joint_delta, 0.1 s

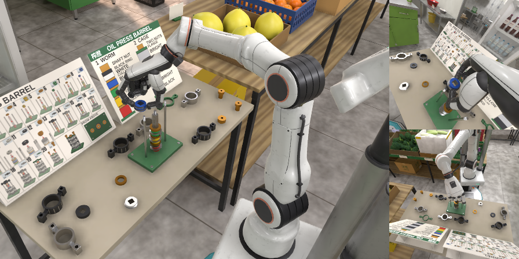R joints 32 4 101 21 74 -82, 567 -131 227, -5 23 -97, 95 31 2, 21, tips 23 38 155, 24 96 156, 9 64 89, -14 60 80, -31 59 73. Torso joints 406. Base. Camera 73 635 959, 27 -69 -67, -91 -41 6

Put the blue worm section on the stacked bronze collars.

R541525469466580415485t501516495i503484494m500500500r500500500l501500500 B500500500
